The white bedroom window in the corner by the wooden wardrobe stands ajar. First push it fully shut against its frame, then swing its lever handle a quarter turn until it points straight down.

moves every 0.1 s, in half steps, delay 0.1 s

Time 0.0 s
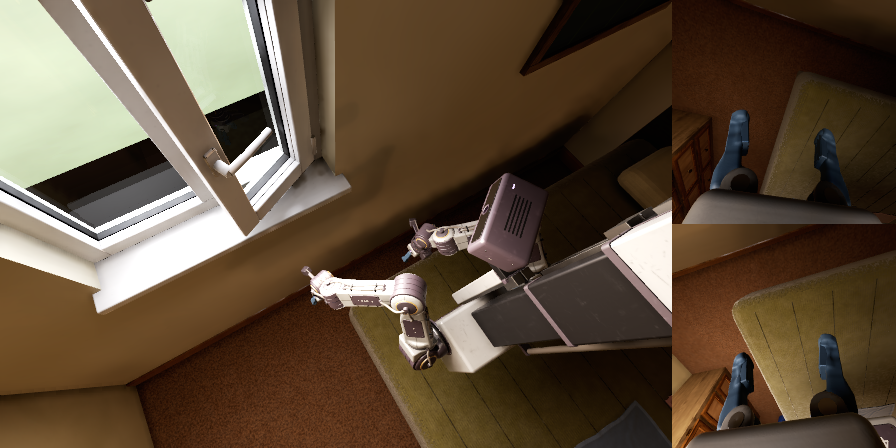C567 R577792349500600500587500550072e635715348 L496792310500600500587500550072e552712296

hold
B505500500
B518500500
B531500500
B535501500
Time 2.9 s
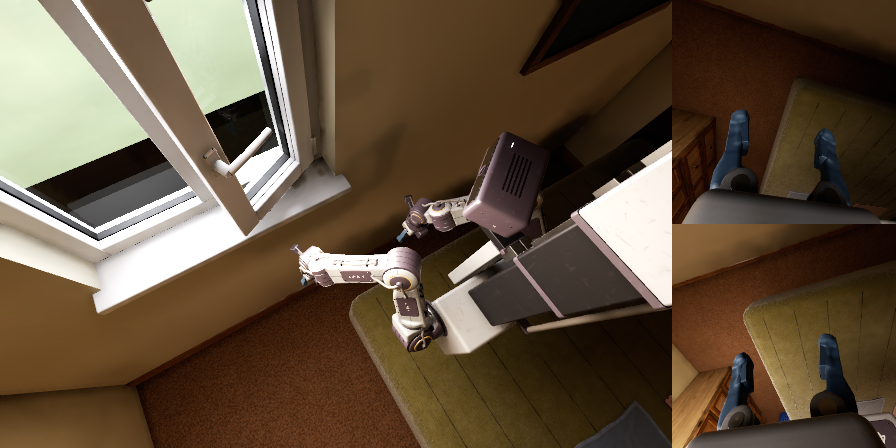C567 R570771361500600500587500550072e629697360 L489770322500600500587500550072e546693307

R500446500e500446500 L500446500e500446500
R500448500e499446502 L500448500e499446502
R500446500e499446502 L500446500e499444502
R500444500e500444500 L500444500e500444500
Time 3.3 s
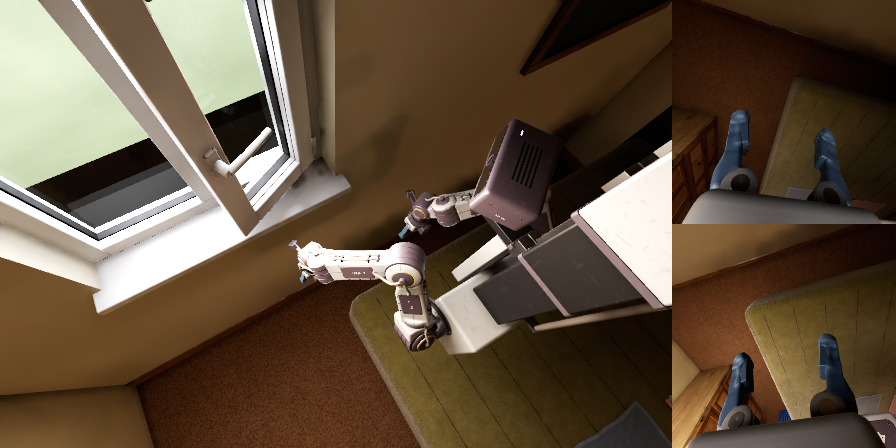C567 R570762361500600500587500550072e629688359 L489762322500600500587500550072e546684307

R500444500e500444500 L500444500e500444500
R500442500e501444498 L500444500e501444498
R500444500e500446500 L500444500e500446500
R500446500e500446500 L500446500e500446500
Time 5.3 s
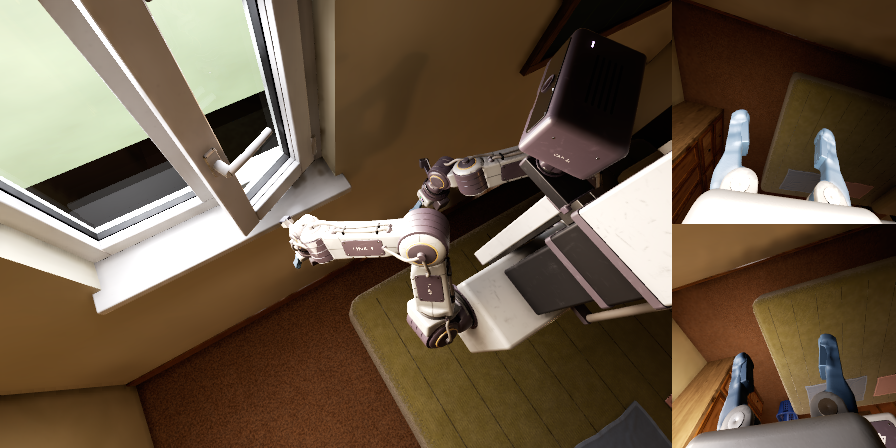C567 R570717361500600500587500550072e629643360 L489717322500600500587500550072e545639308

R500446500e500446500 L500446500e499446502
R500448500e500446500 L500448500e499446502
R500446500e500446500 L500446500e500446500
R500446500e500446500 L500446500e500446500
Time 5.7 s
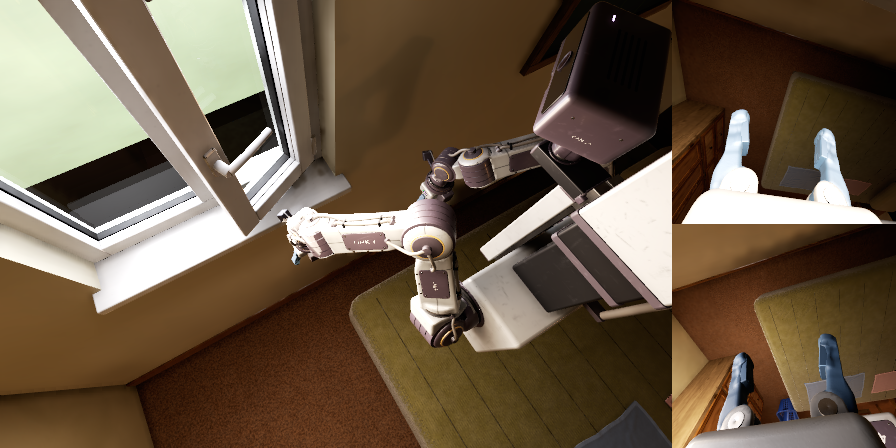C567 R570708361500600500587500550072e629634360 L489708322500600500587500550072e545630308

R500444500e500446500 L500444500e500446500
R500446500e500446500 L500446500e500446500
R500450500e499448502 L500450500e497446501
R500458500e496450505 L500458500e496448505
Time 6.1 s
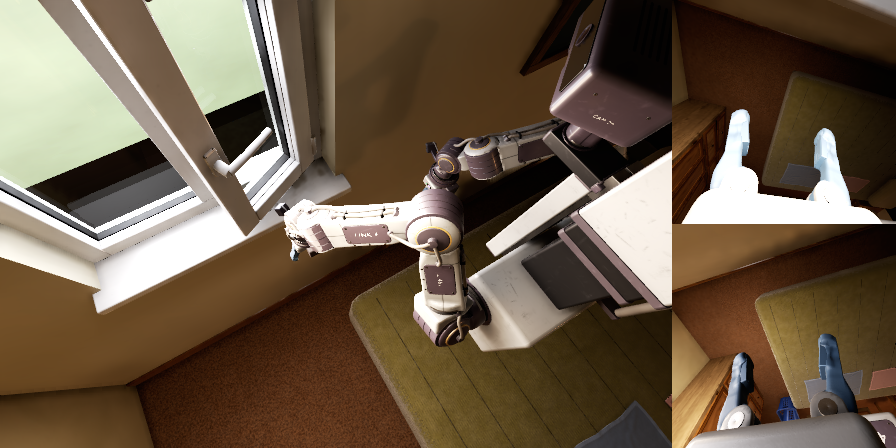C567 R570699361500600500587500550072e629625360 L489699322500600500587500550072e546621308

R500466500e496458505 L500466500e496458505
R500476500e497470503 L500476500e498470504
R500484500e500482500 L500484500e499482502
hold
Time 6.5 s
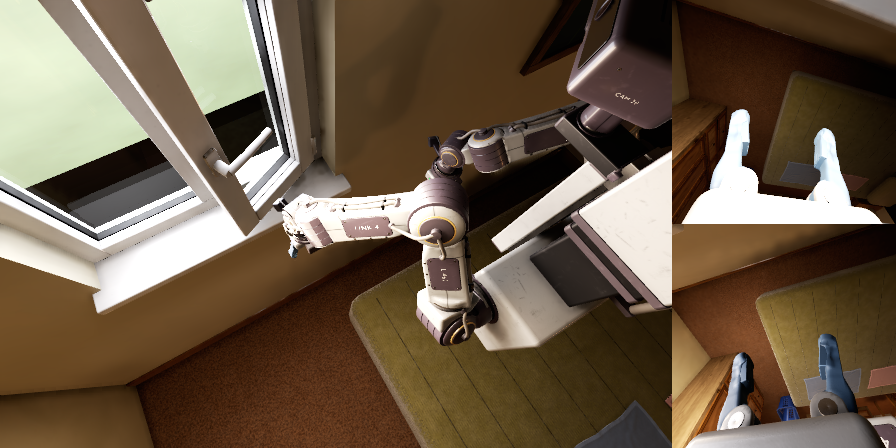C567 R570694361500600500587500550072e628618360 L489694322500600500587500550072e545614308

hold
hold
hold
L490492507505496498500
L482484516512492497500
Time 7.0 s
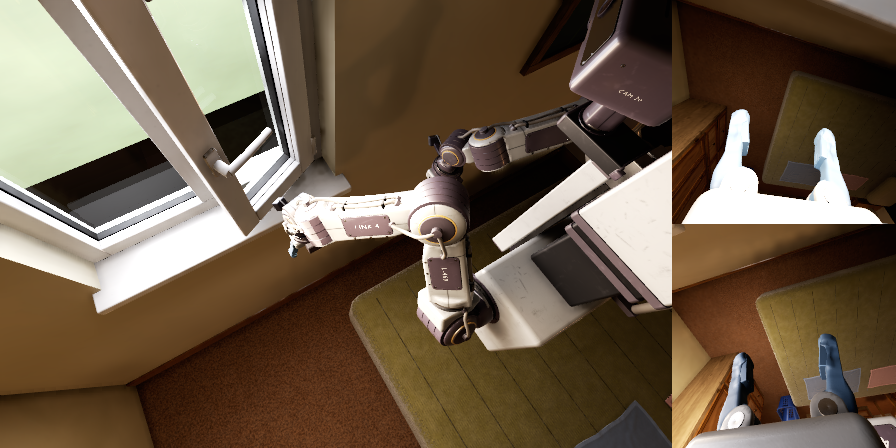C567 R570693361500600500587500550072e628617360 L489693322500600500587500550072e545613308

L469474523520486496500
L462466529527480495500
L456458533532476493500
L455452534535472492500
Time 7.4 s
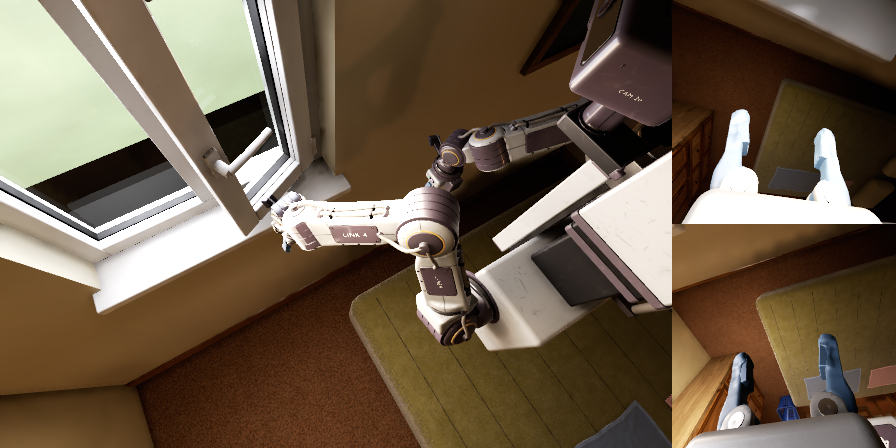C567 R570693361500600500587500550072e628617360 L484689326502599511582492556072e540612303

L458450533537472491500
L461448533539470492500
L467446529541470493500
L470446526541470493500
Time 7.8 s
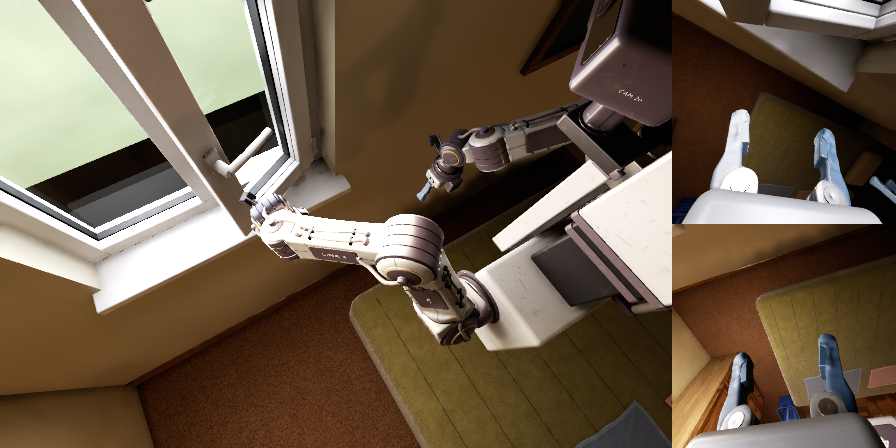C567 R570693361500600500587500550072e628617360 L478681332503595532571475566072e532612292

L474444523539472492500
L477444520539472492500e488502455
L482444520539472492500e496500465
L487444518539470492500e502498472
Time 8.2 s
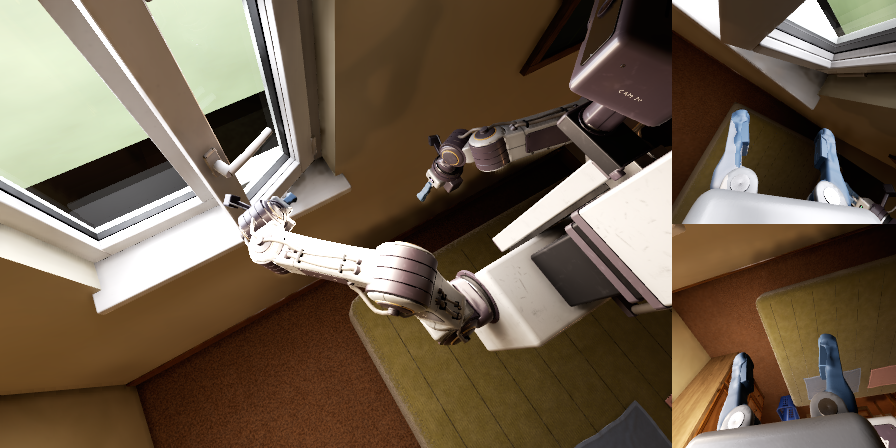C567 R570693361500600500587500550072e628617360 L474672335501585552559458569072e529612283

L491444515539470492500e508494473
L494444513539470492500e513492482
L497444512540472490500e519490493
L501444512542472491500e524488505
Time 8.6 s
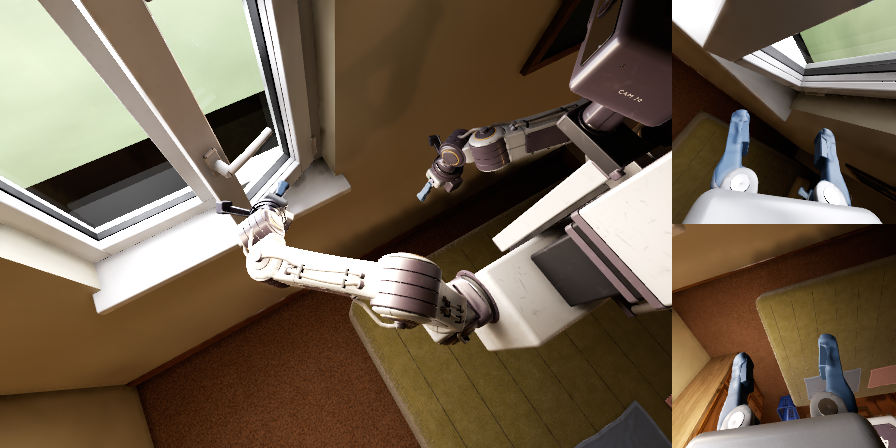C567 R570693361500600500587500550072e628617360 L472663338494572569545440567072e530611278

L504446511540472490500e530486512
L507446510539470492500e534486516
L508446510539470492500e537484519
L509446509539470492500e541484521
